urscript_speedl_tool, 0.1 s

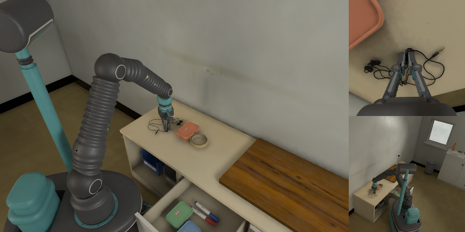R -77 865 1025, 0 100 0, -94 0 -35, 6. Camera 1282, -3 61 79, 100 4 0

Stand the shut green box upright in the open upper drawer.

speedl(in_tool([0.000, 0.000, 0.000, 0.00, 0.00, 0.02]), a=5)
rq_move(200)
